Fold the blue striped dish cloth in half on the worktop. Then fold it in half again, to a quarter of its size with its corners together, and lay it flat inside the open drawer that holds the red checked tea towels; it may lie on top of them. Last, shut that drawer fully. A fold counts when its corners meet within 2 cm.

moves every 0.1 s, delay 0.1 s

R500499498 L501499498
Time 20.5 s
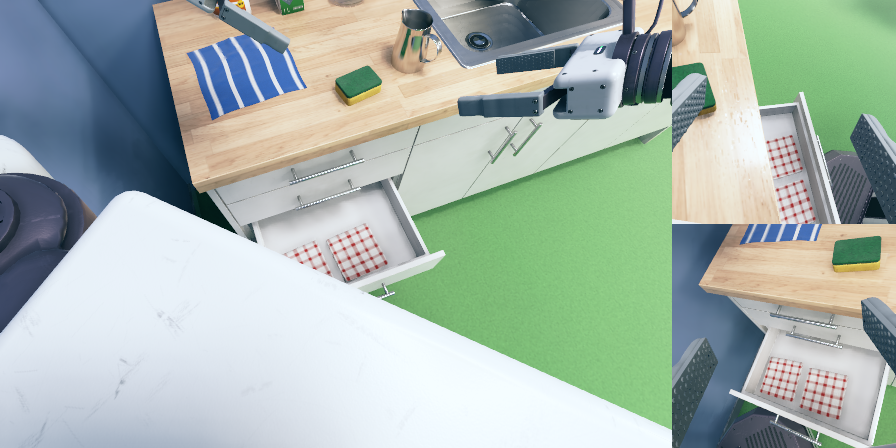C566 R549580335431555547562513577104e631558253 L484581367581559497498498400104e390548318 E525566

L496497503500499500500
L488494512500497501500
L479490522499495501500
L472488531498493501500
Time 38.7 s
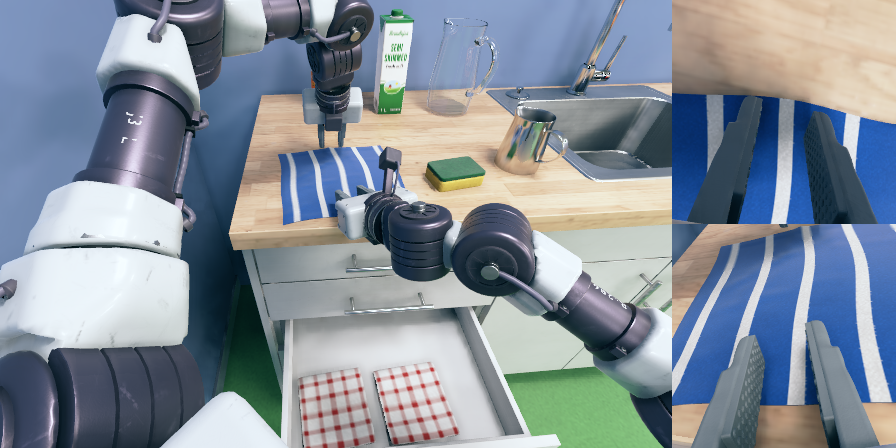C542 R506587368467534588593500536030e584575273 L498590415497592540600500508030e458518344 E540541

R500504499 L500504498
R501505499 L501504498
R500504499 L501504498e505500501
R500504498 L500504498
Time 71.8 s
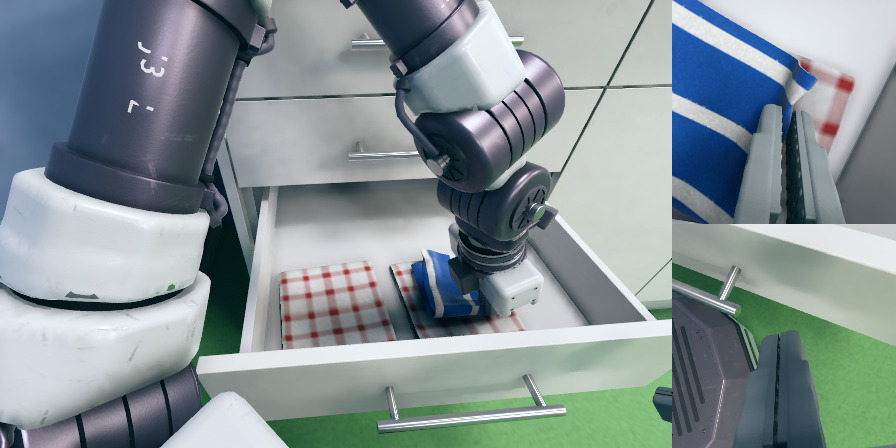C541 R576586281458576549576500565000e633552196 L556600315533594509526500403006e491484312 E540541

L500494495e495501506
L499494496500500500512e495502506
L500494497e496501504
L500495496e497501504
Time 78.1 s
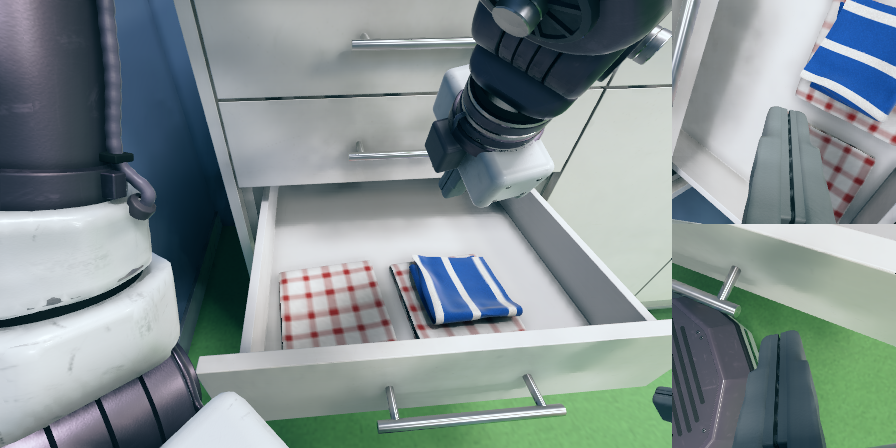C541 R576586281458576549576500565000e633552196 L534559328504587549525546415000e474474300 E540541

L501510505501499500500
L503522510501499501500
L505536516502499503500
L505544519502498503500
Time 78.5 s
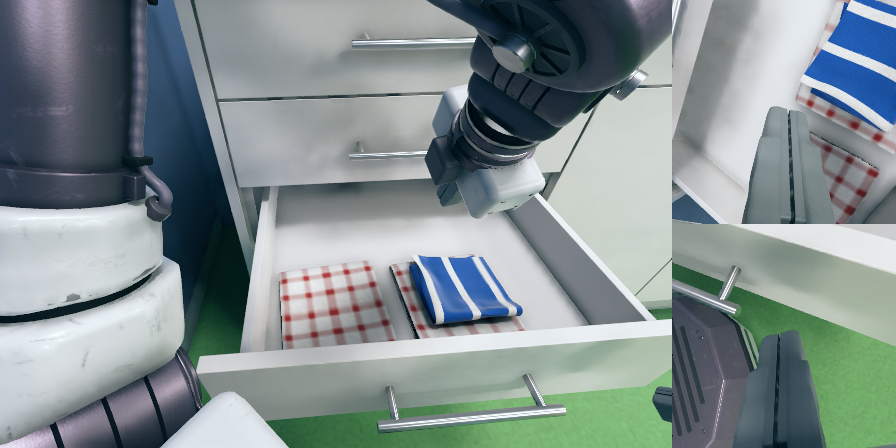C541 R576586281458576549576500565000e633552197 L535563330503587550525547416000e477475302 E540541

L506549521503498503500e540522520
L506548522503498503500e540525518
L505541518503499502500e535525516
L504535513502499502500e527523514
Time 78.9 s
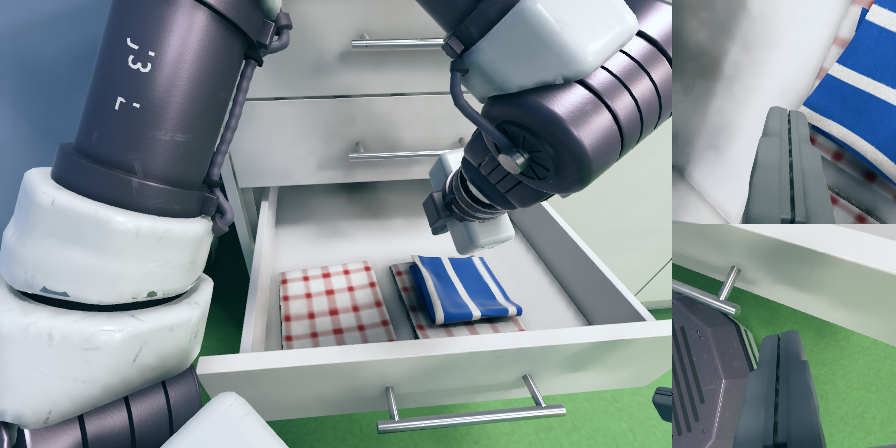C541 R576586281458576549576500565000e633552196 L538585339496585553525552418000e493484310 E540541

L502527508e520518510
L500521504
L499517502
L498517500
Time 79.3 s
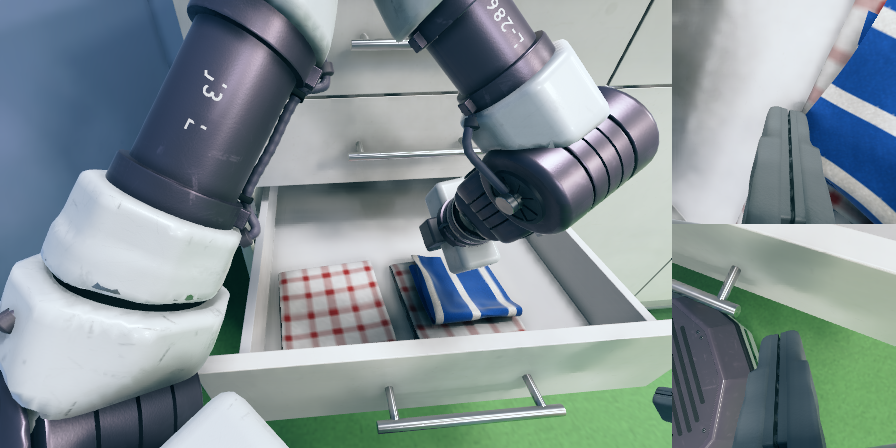C541 R576586281458576549576500565000e633552196 L538596343495584554525553419000e502492315 E540541

L497513497
L495508495
L494502494
L494500493
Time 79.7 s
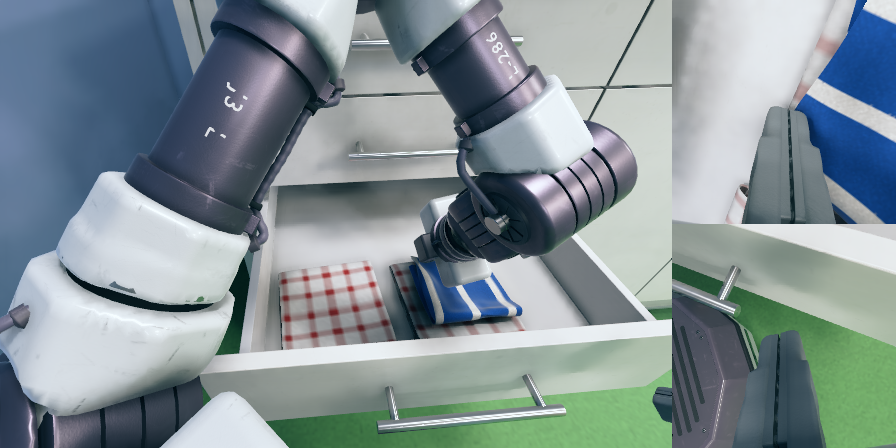C541 R576586281458576549576500565000e633552196 L537601341495584554525553419000e505495317 E540541

L494499493
L494497493
L495490494
L496483495
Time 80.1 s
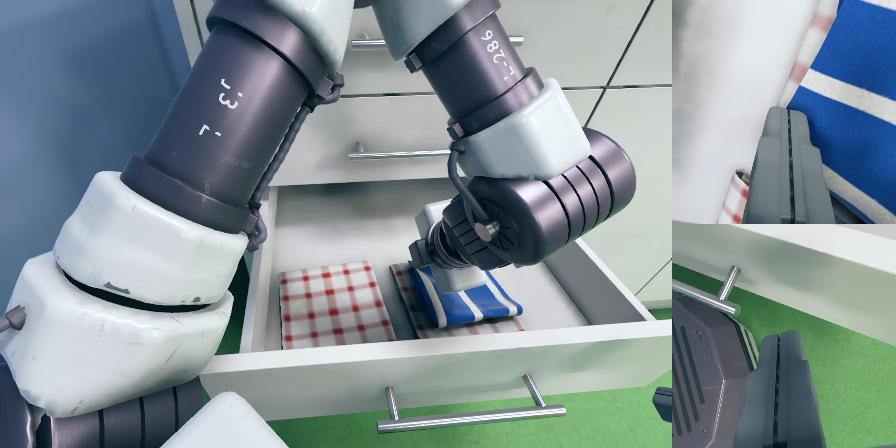C542 R576586281458576549576500565000e633552196 L535600338495584554525553419000e504494316 E540541

L498477496
L501472495500500499523
L504466492499502496500e476480488
L507460488497504493540e466478489
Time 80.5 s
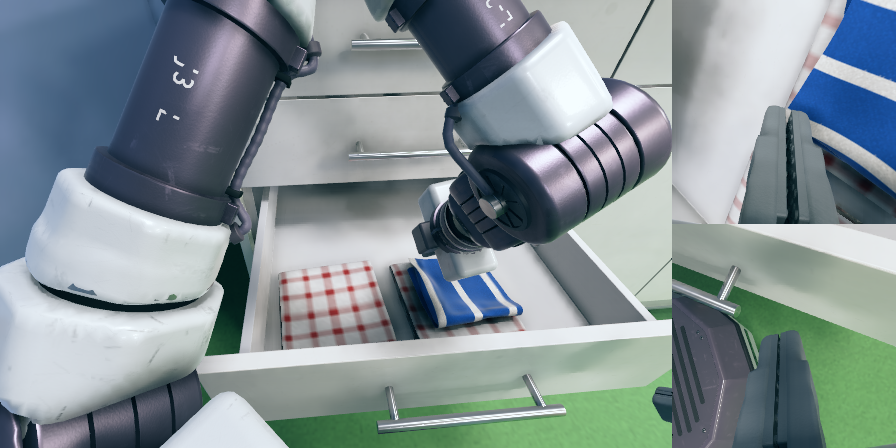C541 R576586281458576549576500565000e633552196 L535590336496584554525553419006e499488312 E540541

L510454484495504491540e459479492
L513451482495505490540e458487501
L513449482495505490540e460491501
L512452483495505490540
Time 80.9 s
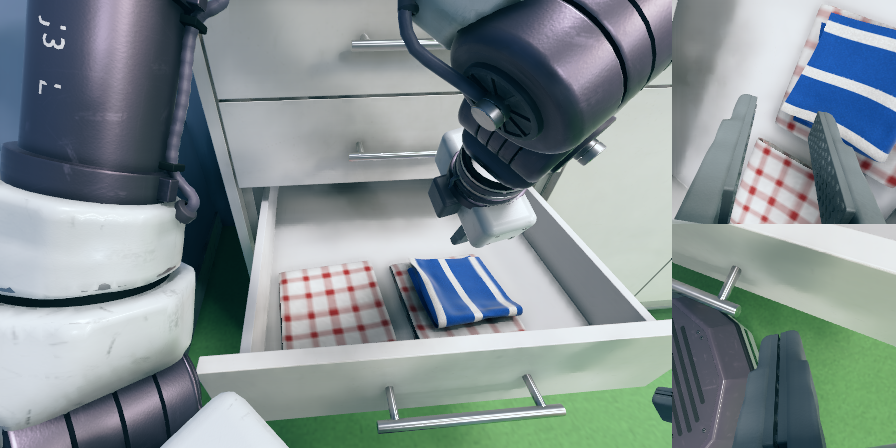C541 R576586281458576549576500565000e633552196 L540571329512587548526545414041e482480309 E540541

L510460486496504492540
L507471490497503494536
L503484495
hold
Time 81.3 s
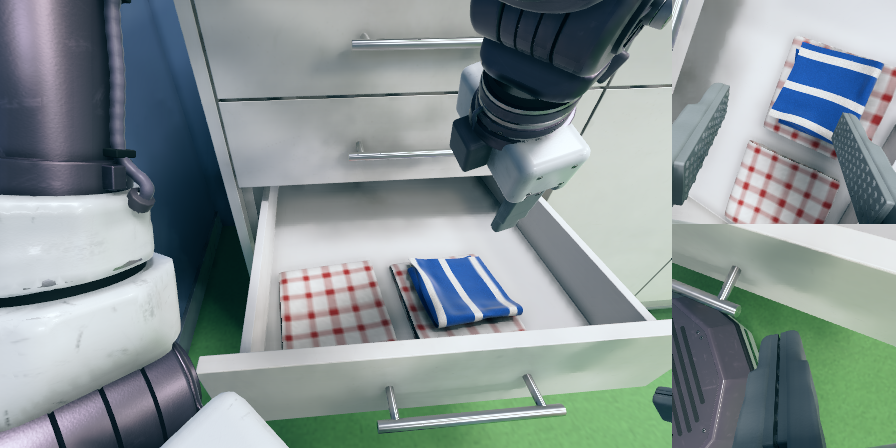C541 R576586281458576549576500565000e633552196 L544555324523587543525537411077e471477307 E540541

hold
hold
R498503505
R498507511
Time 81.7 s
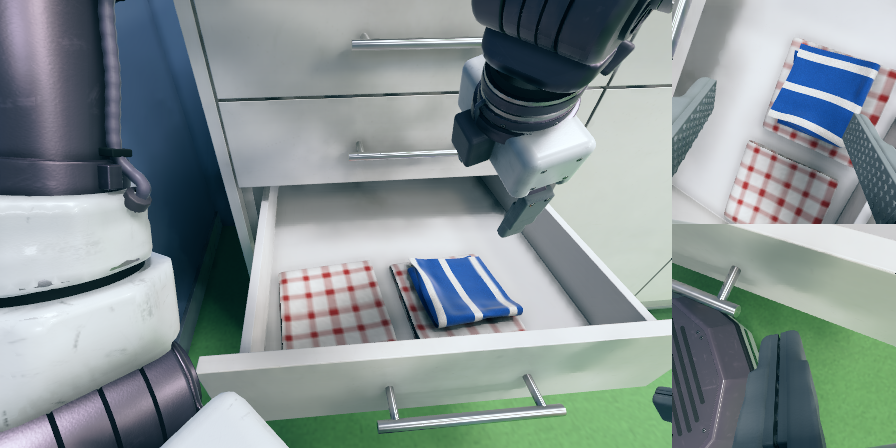C541 R576586281458576549576500565000e633552196 L544555324523587543525537411090e470477307 E540541

R497512518
R497513520
R497512518
R498508514
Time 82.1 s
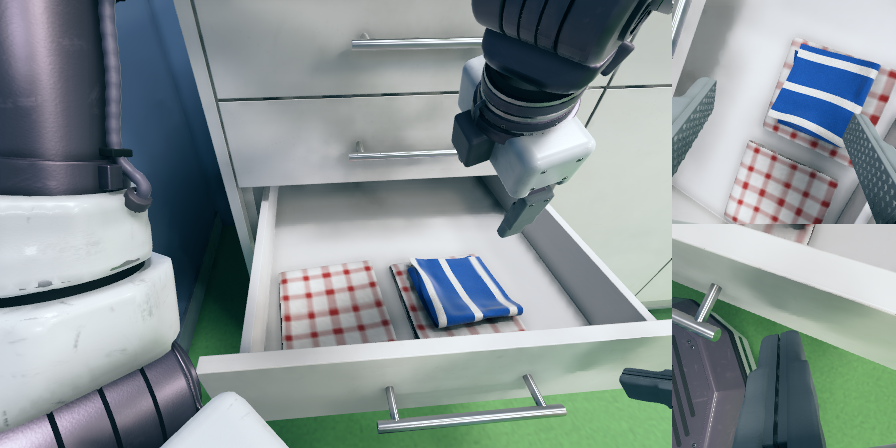C542 R575591288458576549576501565000e633554203 L544555324523587543525537411090e470477307 E540541

R498504513
R498500515
R498500516
R498499516
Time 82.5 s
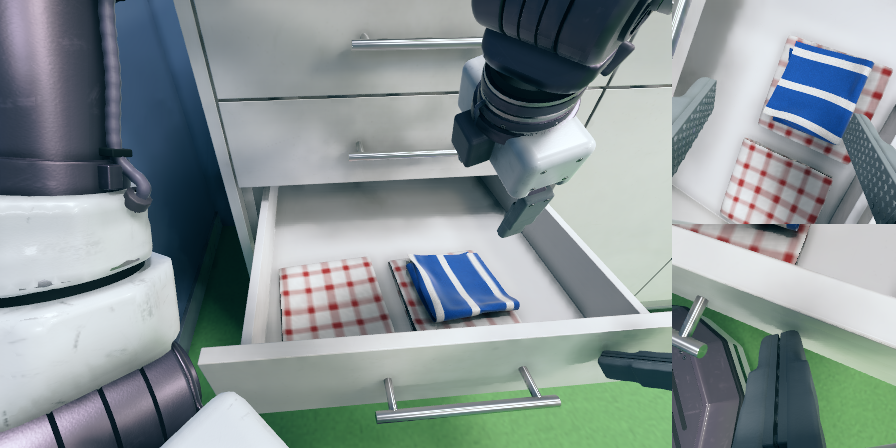C541 R574593294458576549576501565000e633556209 L544555324523587543525537411090e470477307 E540541

R498499516
R498499517501501500500
R498498522504504501500
R498498528506507502500
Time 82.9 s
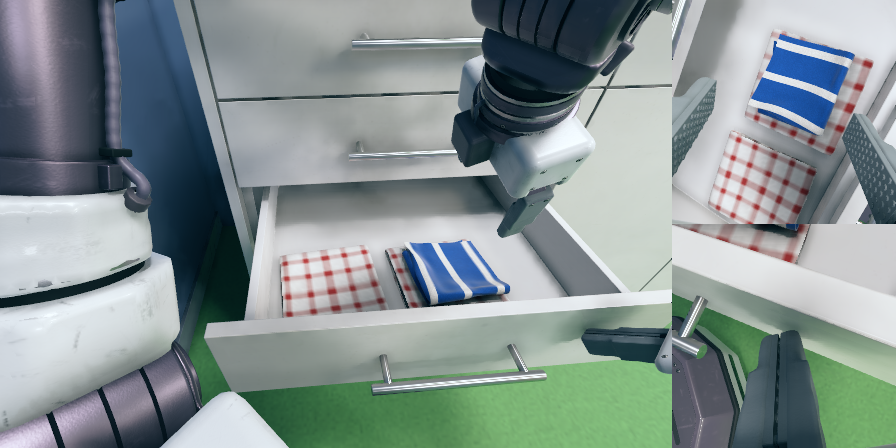C542 R573593301458576550577500564000e631556216 L544555324523587543526537411090e470477307 E540541

R498497535508510503500
R497498539510511504500
R497497541510511504500
R498497541510511504500
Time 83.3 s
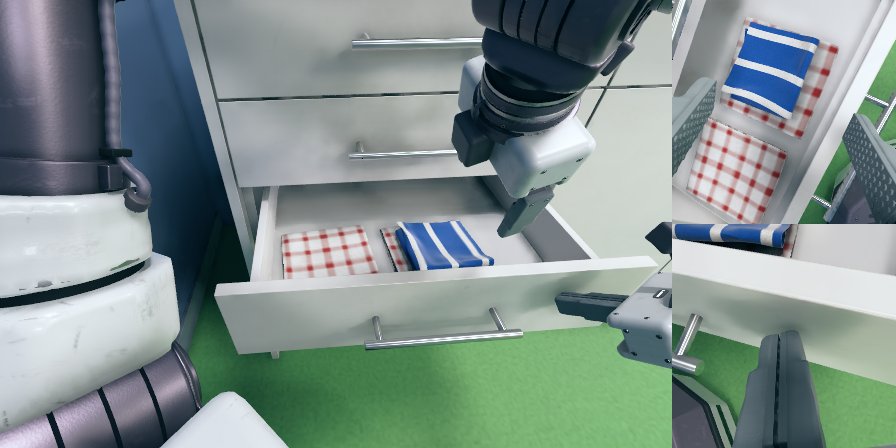C542 R573593317463567565585497552000e630561221 L544555324523587543526537411090e470477307 E540541

R498497542510511504500
R497498542510511504500
R498497541510511503500
R498497540509511503500
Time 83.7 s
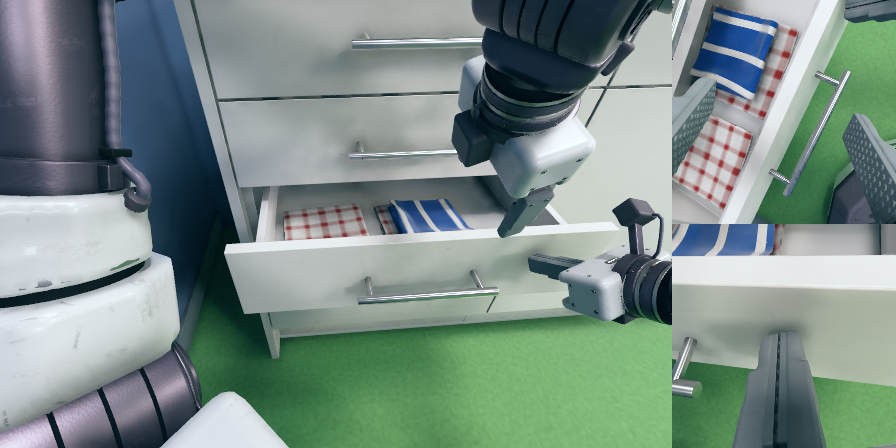C542 R572592334470555578593496538000e626569229 L544555324523587543526537411090e470477307 E540541

R498497540509511504500
R498497540510511504500
R499497540510511503500
R499497539510511503500
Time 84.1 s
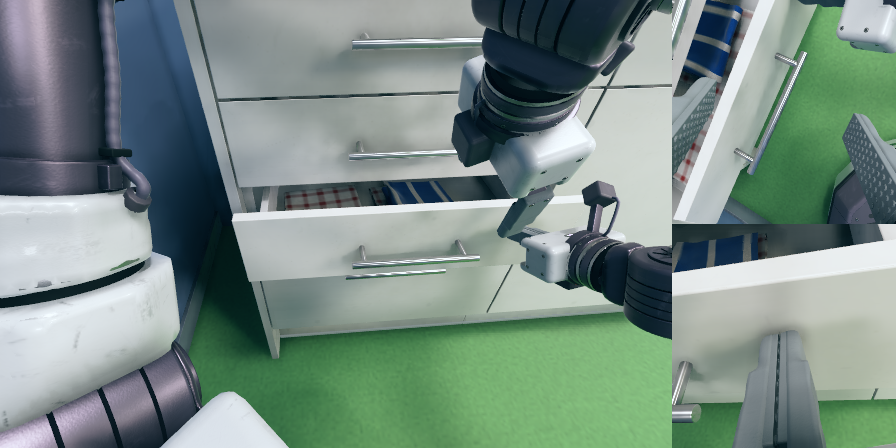C542 R571591352481542589598497522000e620577238 L544555324523587543526537411090e470477307 E540541

R498497535509510503500
R498498528507508503500
R499498516
R500498504502501500500
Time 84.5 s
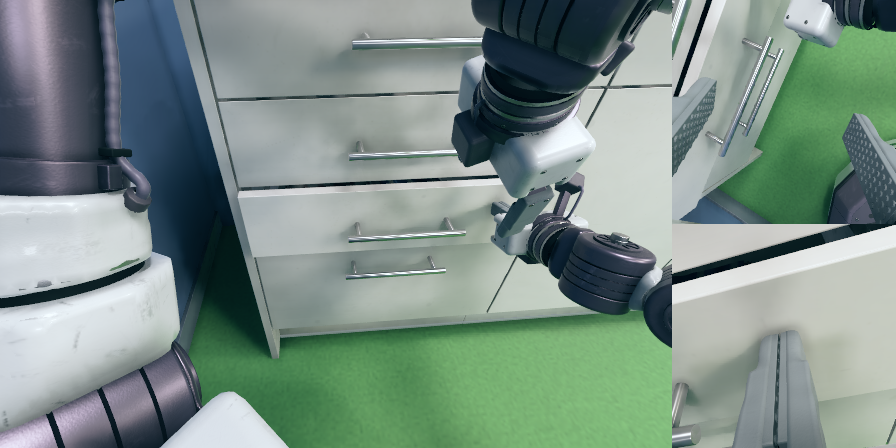C542 R571590365491532594600500509000e612584246 L544555324523587543526537411090e470477307 E540541

R500498499
hold
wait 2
R499499500
hold
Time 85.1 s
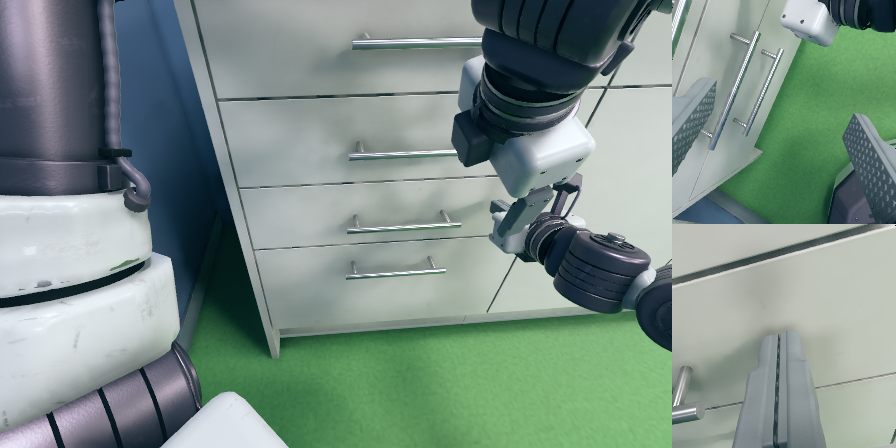C542 R571590366492531595600500509000e612585247 L544555324523587543526537411090e470477307 E540541

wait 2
R499499500
R499499503
R499499505
R499499506
R499499505
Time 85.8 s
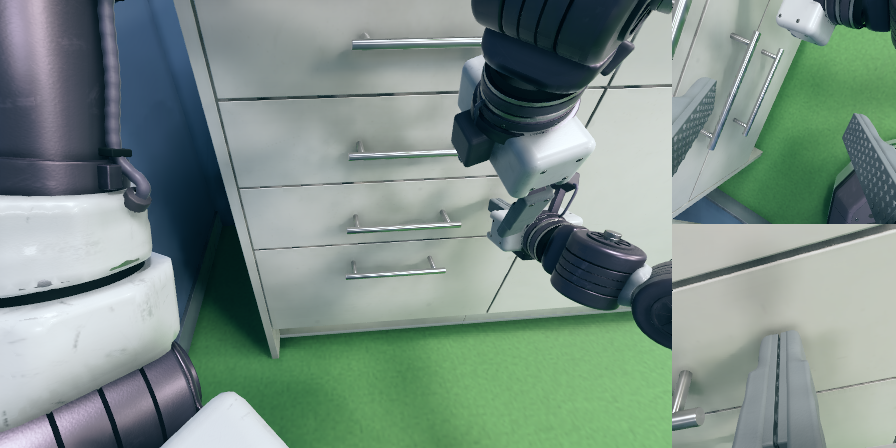C542 R571590367492531595600500509000e611585248 L544555324523587543526537411090e470477307 E540541

R499498505
R500499505
R499499505
R499499505
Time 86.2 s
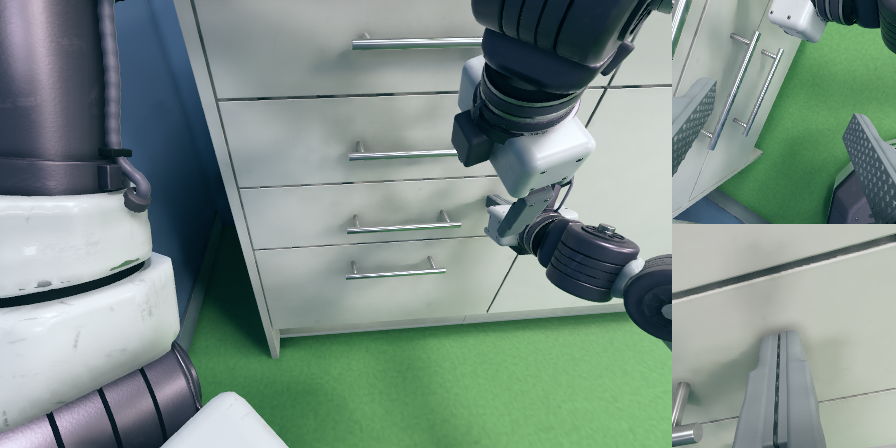C542 R570590370492531595600500509000e610585250 L544555324523587543526537411090e470477307 E540541

R499498506
R500499500
hold
hold
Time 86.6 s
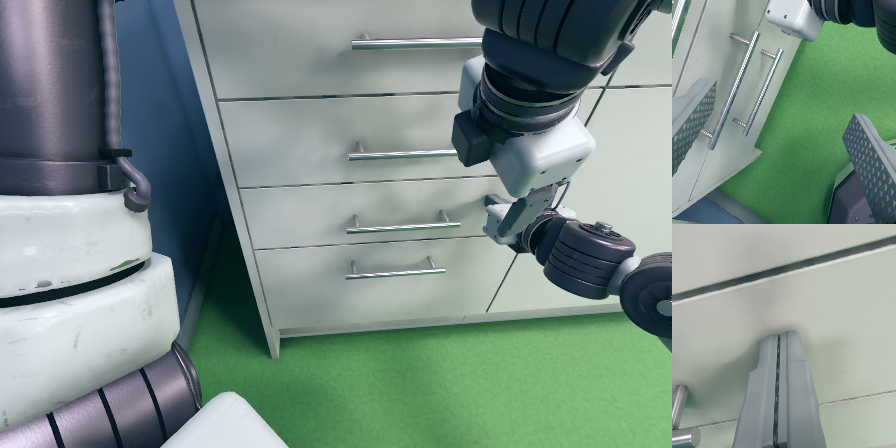C542 R570590370492531595600500509000e610584250 L544555324523587543526537411090e470477307 E540541

R499499500 L500499499
hold
hold
R500497492
R502495483500500500513
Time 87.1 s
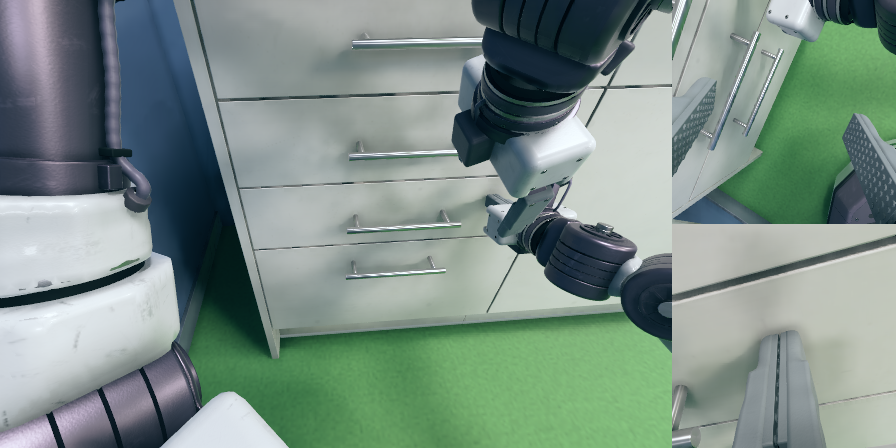C542 R570590370492531595600500509000e610585250 L544555324523587543526537411090e470477307 E540541

R507494471
R509494464500500500539
R512493461
R512494462500500500532
